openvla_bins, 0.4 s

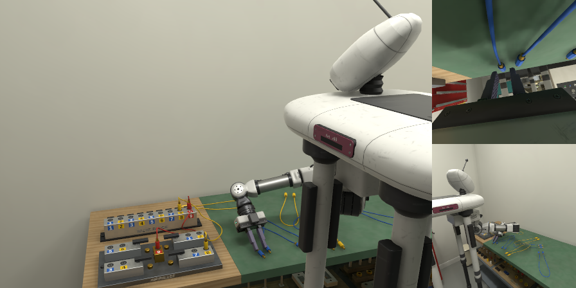R 160 372 1337, 31 82 -49, 93 -13 36, 26. Base. Camera 774, -2 -96 -29

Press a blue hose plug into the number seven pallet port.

129 137 127 128 128 128 59 128 128 128
